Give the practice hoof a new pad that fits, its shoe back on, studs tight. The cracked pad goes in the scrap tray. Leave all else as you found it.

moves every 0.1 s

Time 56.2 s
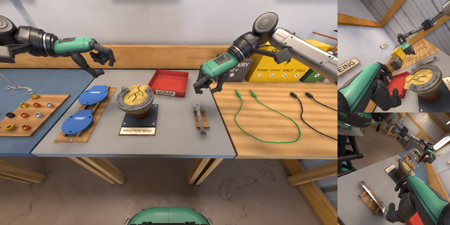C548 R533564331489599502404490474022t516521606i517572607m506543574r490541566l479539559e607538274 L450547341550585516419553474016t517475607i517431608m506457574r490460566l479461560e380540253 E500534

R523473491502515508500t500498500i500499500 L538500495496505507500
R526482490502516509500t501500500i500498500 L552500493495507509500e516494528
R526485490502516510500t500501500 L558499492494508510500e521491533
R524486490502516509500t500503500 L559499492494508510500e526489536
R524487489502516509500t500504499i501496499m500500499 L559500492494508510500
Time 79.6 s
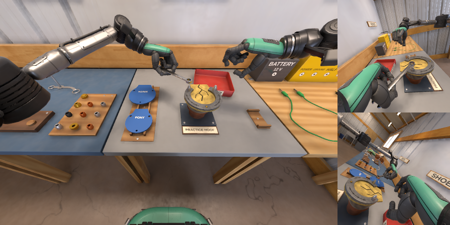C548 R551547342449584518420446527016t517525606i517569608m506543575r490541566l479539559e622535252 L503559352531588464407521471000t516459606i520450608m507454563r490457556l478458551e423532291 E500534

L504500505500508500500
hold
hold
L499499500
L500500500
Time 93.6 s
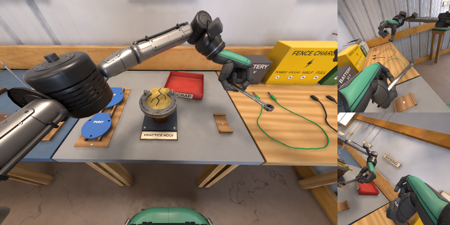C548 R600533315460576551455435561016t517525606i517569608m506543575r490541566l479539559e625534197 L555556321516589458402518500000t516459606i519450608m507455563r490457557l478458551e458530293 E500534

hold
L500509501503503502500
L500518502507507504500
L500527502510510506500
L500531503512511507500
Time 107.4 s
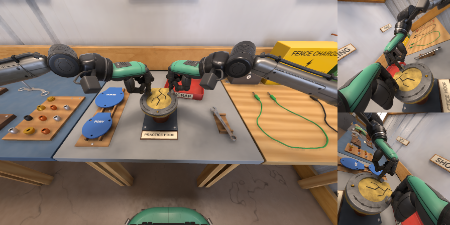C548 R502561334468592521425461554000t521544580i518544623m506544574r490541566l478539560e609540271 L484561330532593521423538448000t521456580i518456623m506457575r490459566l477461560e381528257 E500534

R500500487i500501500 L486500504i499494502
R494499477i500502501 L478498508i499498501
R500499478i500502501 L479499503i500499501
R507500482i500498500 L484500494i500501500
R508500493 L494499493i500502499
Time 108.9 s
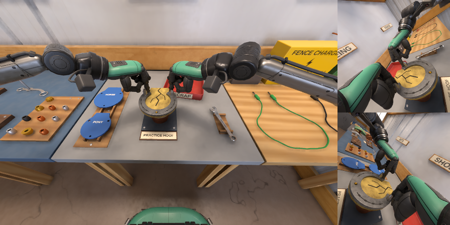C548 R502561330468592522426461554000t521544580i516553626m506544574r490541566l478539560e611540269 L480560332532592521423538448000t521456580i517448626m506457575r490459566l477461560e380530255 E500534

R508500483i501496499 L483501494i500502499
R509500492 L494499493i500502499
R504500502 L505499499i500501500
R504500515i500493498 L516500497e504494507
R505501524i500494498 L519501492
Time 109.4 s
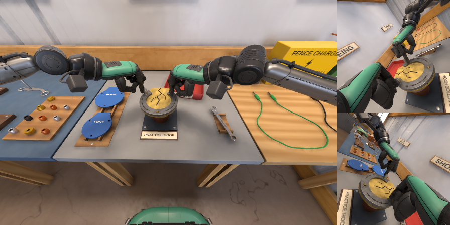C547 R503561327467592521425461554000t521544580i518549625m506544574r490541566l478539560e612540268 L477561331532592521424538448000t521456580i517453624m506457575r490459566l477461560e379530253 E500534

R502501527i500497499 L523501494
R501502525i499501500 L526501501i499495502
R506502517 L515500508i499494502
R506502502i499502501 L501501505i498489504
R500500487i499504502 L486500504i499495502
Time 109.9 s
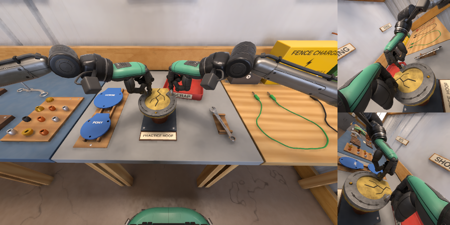C548 R502561334467592521426461554000t521544580i518545623m506544574r490541566l478539560e609540270 L483561330531593520423537448000t521456580i517454624m506457575r490459566l477461560e380529256 E500534

R494499477 L479498508i500499500
R500499478i500501500 L480499503i500502499
R509500483 L484500495i501507498
R509500493 L494499494i499496501
R504499503i501493498 L505499499i500499500
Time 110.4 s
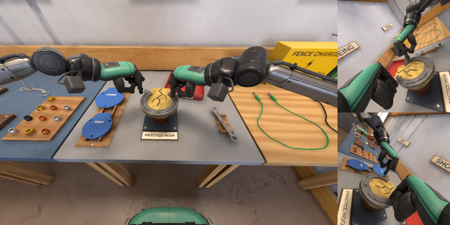C547 R504561326468592522425461554000t521544580i518547624m506544574r490541566l478539560e614540267 L475561331532592521424538448000t521456580i517452625m506457575r490459566l477461560e379531252 E500534

R502500515 L515500497
R504501524 L518501491
R500501525i498507503e492498510 L522501493i500498501
R491500518i498512505 L527501499i499496501e511493518
R487501511i496517507 L519500509e509495516
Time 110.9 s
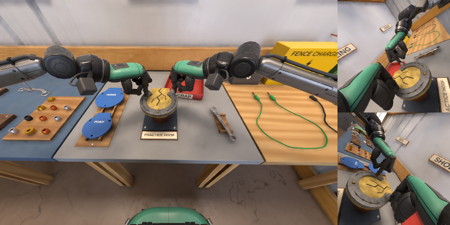C547 R503561334468592521425461554000t521543581i518543623m506544574r490541566l478539560e610540271 L483561330532593521423538448000t521457581i518457623m506457575r490459566l477461560e381529257 E500534

R490500508i498509503 L508500508i499493503e506497510
R491494502i499503501 L502495505i499497501e504498506
R490487497i500501500 L501486507i500499501
R493485496i500498499 L501485508i500502500
R495489497 L501489506i500501500
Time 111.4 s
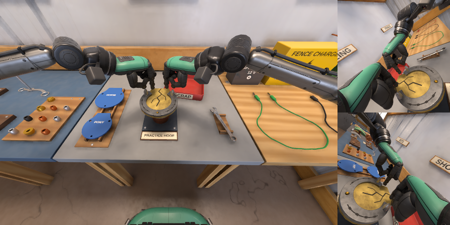C547 R498558335468592522425461554000t521544580i517548624m506544574r490541566l478539560e607539274 L486558334532593521423538448000t521456580i517452625m506457575r490459566l477461560e384527261 E500534

R497492499i500498500 L500492504
Ri500499500
R500499500
hold
hold
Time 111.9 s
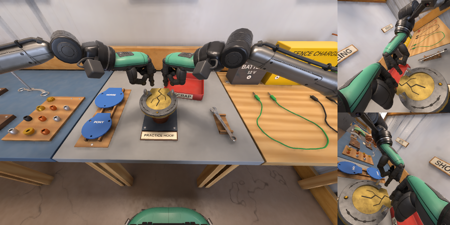C548 R498556335468592522426461554000t521544580i517548624m506544574r490541566l478539560e606538275 L485555334532593521423538448000t521456580i517453624m506457575r490459566l477461560e384527261 E500534

hold
hold
hold
R501500500
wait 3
R506509502
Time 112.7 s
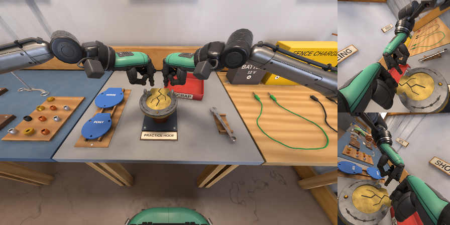C548 R498556335468592522426461554000t521544580i517547624m506544574r490541566l478539560e606538274 L485555334532593521423538448000t521456580i517453624m506457575r490459566l477461560e384527261 E500534

R512518504
R511516501 L500500500
R506508497
R505502495
R505500493
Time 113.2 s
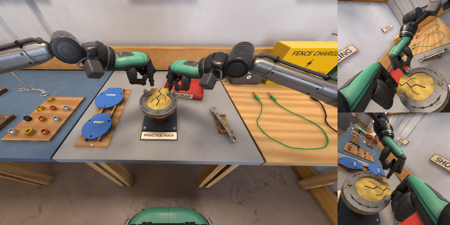C548 R502561335468592522426461554000t521544580i517547624m506544574r490541566l478539560e609540271 L485556334532593521423538448000t521456580i517453624m506457575r490459566l477461560e384527261 E500534

R501499486
R497500479
R502500480
R510500484i501496499
R508500493i501495499
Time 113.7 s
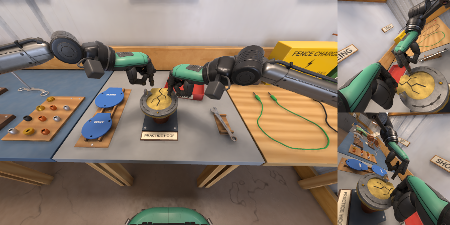C548 R503561327467592521425461554000t521544580i516557627m506544574r490541566l478539560e613540267 L485556334532592520423538448000t521456580i517453624m506457575r490459566l477461560e384527261 E500534

R503500503i501492498
R504500515i500492498
R507500524i501492497
R503500527e493497509
R500500526i500495498
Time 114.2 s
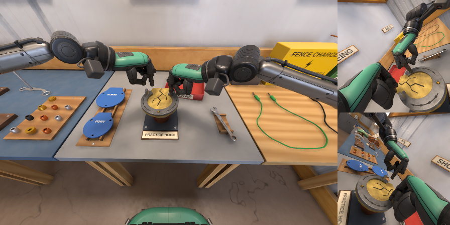C547 R502561330467592520425461553000t521544580i518544623m506544574r490541566l478539560e612541271 L486555335532592521423538448000t521456580i517453624m506457575r490459566l477461560e385527262 E500534

R506501520
R509502506i500497499
R503500488i500501501
R495500477i499503501
R500499478
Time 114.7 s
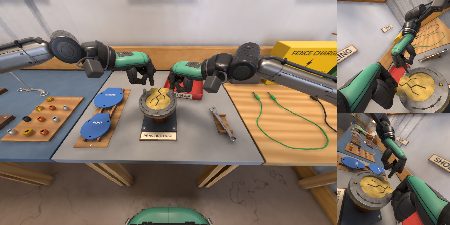C548 R503561331468592523426461555000t521544580i517551625m506544574r490541566l478539560e611540269 L485555334532593520423538448000t521456580i517453624m506457575r490459566l477461560e384527261 E500534

R506500480i500498499
R507501489i501491498
R503501500i502487496
R505501514i502489497
R507501524i501491497
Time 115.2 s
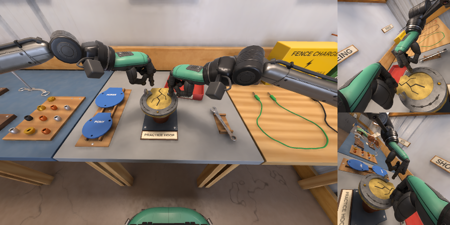C547 R503561328467592521425461553000t521544580i517550625m506544574r490541566l478539560e612540268 L485555335532592521423538448000t521456580i517453624m506457575r490459566l477461560e384527261 E500534

R503501526
R500501525i500497499
R506501520i500499500
R508501504i500499500
R503500487i500501500
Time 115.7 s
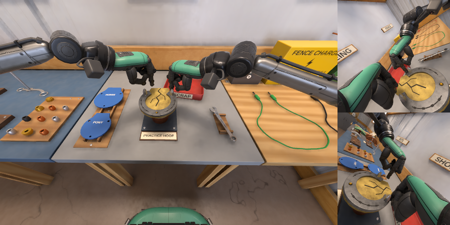C548 R502561334467592521426461554000t521544580i518544623m506544574r490541566l478539560e609540270 L485556334532593520423538448000t521456580i517453624m506457575r490459566l477461560e383527260 E500534

R495499477i499502501e506496494
R500499478
R505500479i500498499
R505501488i501490497
R502501498i502486496
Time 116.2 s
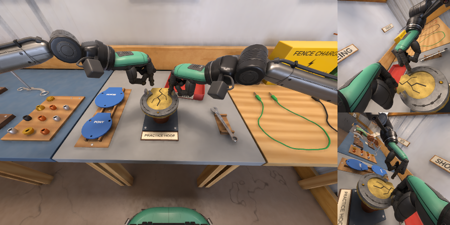C548 R504561327468592522425461554000t521544580i516558627m506544574r490541566l478539560e614539266 L486555334532592520423538448000t521456580i517453624m506457575r490459566l477461560e385527261 E500534

R506501513i502487497
R508500523i501495498
R504501527i500496499
R499501528i500498499
R501501526
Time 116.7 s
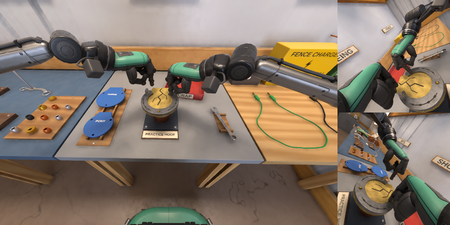C547 R501561332467592521425461553000t521544580i518542622m506544574r490541566l478539560e610540272 L486555335532592521424538448000t521456580i517453624m506457575r490459566l477461560e385527262 E500534

R503501518
R496494503i499503501
R491488497i499504502
R490484496i499505502
R493487497
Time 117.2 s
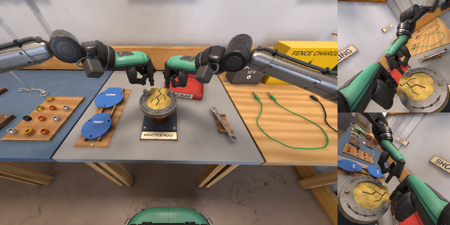C548 R499557335468592522425461554000t521544580i517547624m506544574r490541566l478539560e607539274 L485555334532592521423538448000t521456580i517453624m506457575r490459566l477461560e384527261 E500534

hold
R500497500
hold
hold
R506509502
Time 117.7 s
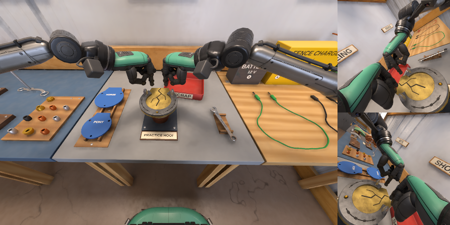C548 R498555335468592522426461554000t521544580i517548624m506544574r490541566l478539560e606538274 L485555334532593521423538448000t521456580i517453624m506457575r490459566l477461560e384527261 E500534

R512518504
R511516502
R506508497
R505502495
R506500493
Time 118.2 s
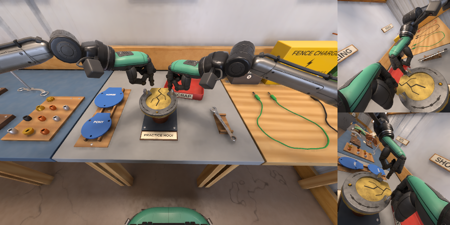C548 R502561335468592522426461554000t521544580i517548624m506544574r490541566l478539560e609541271 L485555334532593521423538448000t521456580i517453624m506457575r490459566l477461560e384527261 E500534

R501499486i500499500e506495494
R497500479i500500501
R502500480
R510500484i501497499
R508499493i502488497
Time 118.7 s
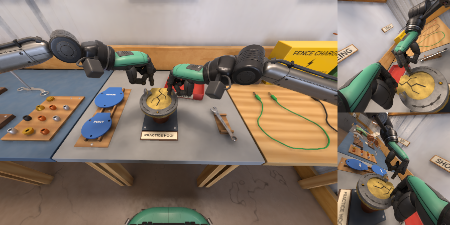C548 R504561327467592522426461554000t521544580i516559627m506544574r490541566l478539560e613539267 L485555334532592520423538448000t521456580i517453624m506457575r490459566l477461560e384527261 E500534

R502499502i501486496
R504500515i501485496
R507501524i501491497
R504501527i500495498
R501501526i500497499
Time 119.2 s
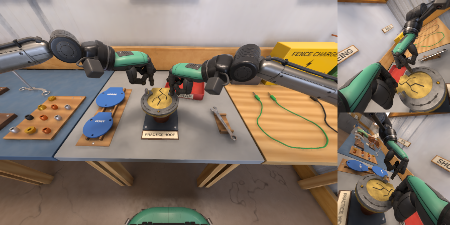C547 R502561330467592520425461553000t521544580i518543623m506544574r490541566l478539560e612540271 L486555335532592521424538448000t521456580i517453624m506457575r490459566l477461560e385527262 E500534

R506501520i500499500
R508501504i500498499
R502499487
R495499477
R500499478i500501500
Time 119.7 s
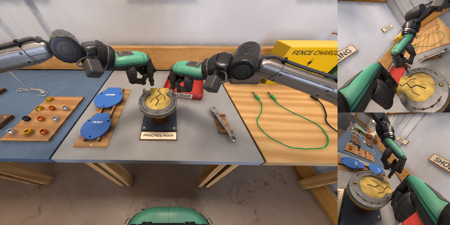C548 R503561332468592522426461555000t521543580i518546624m506544574r490541566l478539560e611540269 L485555334532593520423538448000t521456580i517453624m506457575r490459566l477461560e384527260 E500534

R504501479i499500500
R502501483
R496500490i501492498
R496500502i502486497
R500500512i502483496e495497506
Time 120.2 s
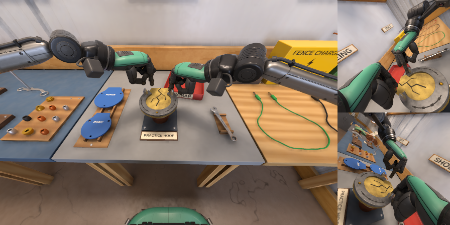C548 R504561329467592521426461555000t521544580i515560627m506544574r490541566l478539560e612540267 L485555334532593520423538448000t521456580i517453624m506457575r490459566l477461560e384527260 E500534

R498501515i502484496
R491500513i502488496
R489500509i502491496
R492499506i501494497
R493494502i500497499
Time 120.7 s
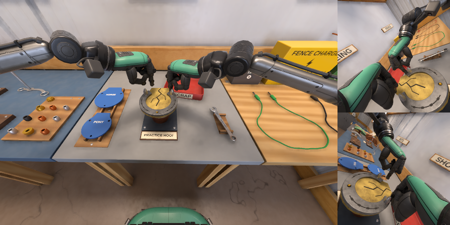C548 R501561335468592521425461554000t521544580i519540621m506544574r490541566l478539560e608540272 L485555334532593521423538448000t521456580i517453624m506457575r490459566l477461560e384527261 E500534

R492488499i500501501
R493485498i499504502
R494487497i499503501
R497492498i499503501
R499497499
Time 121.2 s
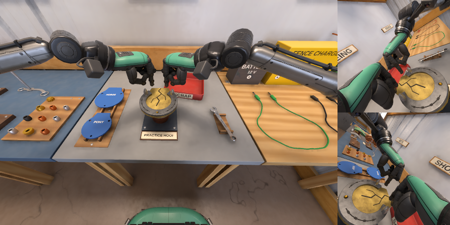C548 R498556335468592522426461554000t521544580i518544623m506544574r490541566l478539560e606538274 L485555334532593521423538448000t521456580i517453624m506457575r490459566l477461560e384527261 E500534

hold
hold
R506510502i500502501
R512518504
R511516502
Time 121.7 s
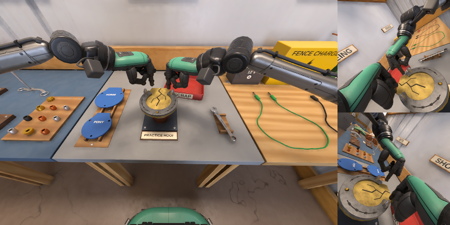C548 R501560336468592522426461554000t521544580i518547624m506544574r490541566l478539560e608539273 L485555334532593521423538448000t521456580i517453624m506457575r490459566l477461560e384527261 E500534

R506507498i500501500
R505502495
R506500492
R501499485
R497500479
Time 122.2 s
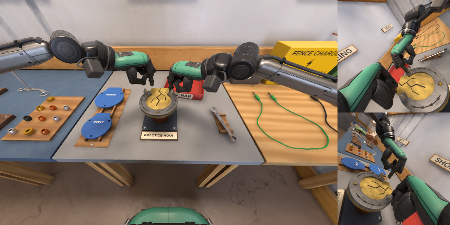C548 R502561331468592522426461554000t521544580i517550625m506544574r490541566l478539560e610540270 L485555334532593521423538448000t521456580i517453624m506457575r490459566l477461560e384527261 E500534

R502500480i499503501
R509500485i500499500
R508499494i500495499
R502499502
R503500514i501488497e497496505
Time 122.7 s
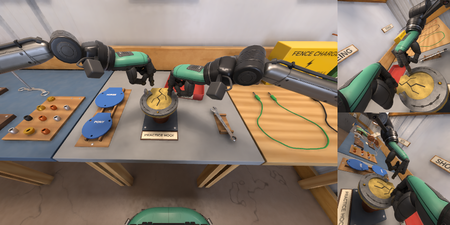C548 R503561327467592522425461554000t521544580i516559627m506544574r490541566l478539560e613540267 L485555334532592521423538448000t521456580i517453624m506457575r490459566l477461560e384527261 E500534

R507500522i501489497
R503500523i501489497
R494500515500500500500i501489497
R494499505i501495498
R500499497
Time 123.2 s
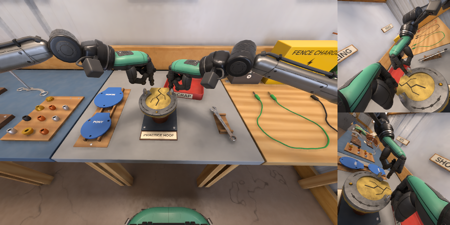C548 R502561334468592521425461554000t521544580i518545623m506544574r490541566l478539560e609539271 L485555334532593521423538448000t521456580i517453624m506457575r490459566l477461560e384527261 E500534

R500500486i500498499
R497500479i500501500
R503500480i500499500
R510500483
R508499492i501492498
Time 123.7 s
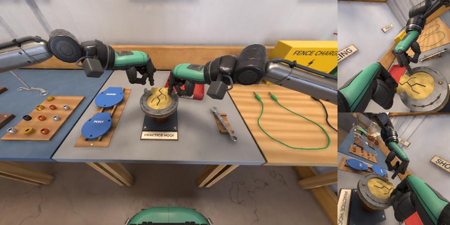C548 R504561326468592522425461554000t521544580i516557627m506544574r490541566l478539560e614539267 L485555334532592521423538448000t521456580i517453624m506457575r490459566l477461560e385527261 E500534

R503500502i502487496
R505500515i501490497
R507500524
R504501527
R501501527i500498499
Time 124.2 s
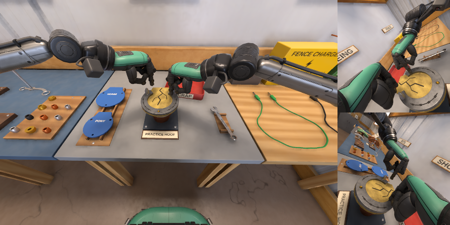C547 R502561331467592520424461553000t521544580i518543623m506544574r490541566l478539560e612540271 L486555335532592521424538448000t521456580i517453624m506457575r490459566l477461560e385527262 E500534

R506501520
R506501502i499500500
R502500486i499504502
R496499477i499504501e505496494
R501499479
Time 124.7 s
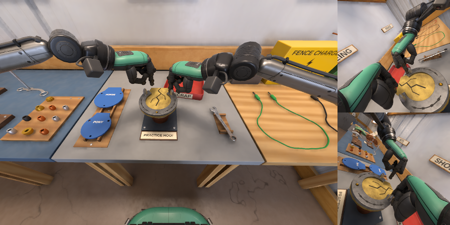C548 R502560331468592522426461554000t521544580i516553626m506544574r490541566l478539560e611539269 L485555334532593521423538448000t521456580i517453624m506457575r490459566l477461560e384527261 E500534

R508501483i500496499
R508502492i501493498
R504501502
R505500515i501491497
R507501524i501493498
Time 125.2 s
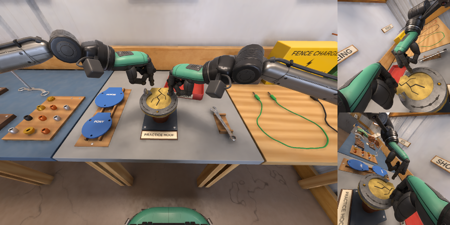C547 R502561328467592521425461553000t521544580i517548625m506544574r490541566l478539560e613539268 L485555334532592521423538448000t521456580i517453624m506457575r490459566l477461560e384527261 E500534

R503501527
R500501527
R501501524i499501500
R497500510i499500500
R494493501i499502501
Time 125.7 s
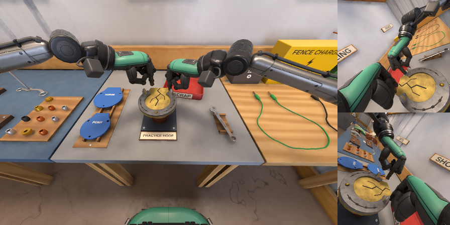C548 R500561335468592521425461554000t521544580i518545623m506544574r490541566l478539560e608539272 L485555334532593520423538448000t521456580i517453624m506457575r490459566l477461560e383527260 E500534

R490487497i499504502
R491485497
R494488498
R498493498
hold
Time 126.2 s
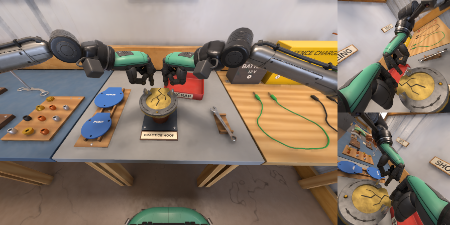C548 R498555334468592522425461554000t521544580i517548624m506544574r490541566l478539560e606538274 L485555334532593521423538448000t521456580i517453624m506457575r490459566l477461560e384527261 E500534

hold
R500499500
R501499500 L498499500
R508497500 L492497500
R516494500 L484494500
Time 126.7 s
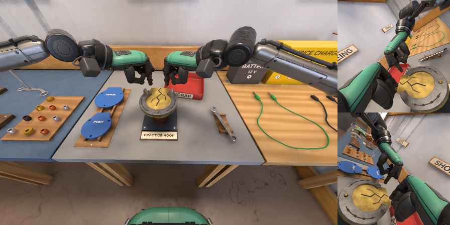C548 R500555335468592522425461554000t521544580i517548624m506544574r490541566l478539560e607538274 L483554334532593521423538448000t521456580i517453624m506457575r490459566l477461560e383527260 E500534

R521492500e513494487 L479493499
R520493499 L480493499
R513496499 L487495500
hold
hold
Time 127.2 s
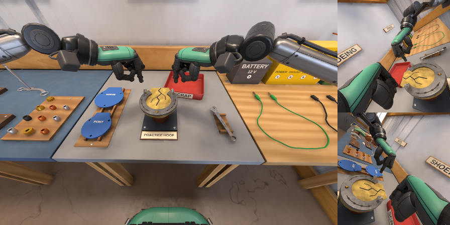C548 R506552334468592522425461554000t521544580i517548624m506544574r490541566l478539560e611536269 L476552334532592521423538448000t521456580i517453624m506457575r490459566l477461560e381528255 E500534

hold
R500499500
hold
hold
L501500499
hold
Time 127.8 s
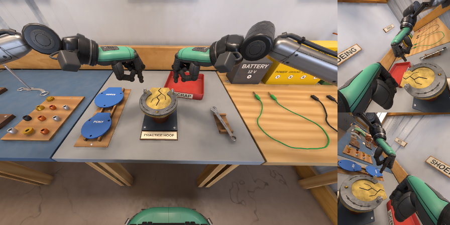C548 R506552335468592522425461554000t521544580i517548624m506544574r490541566l478539560e611536269 L477552334532593520423538448000t521456580i517453624m506457575r490459566l477461560e381528255 E500534

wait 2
Lt500500502i500497501
Lt499502518i499482504m500499511
Lt497519538i501468504m499486534l501500500
Lt495542540i504454500m499463546
Lt496552524i506459497m501443537
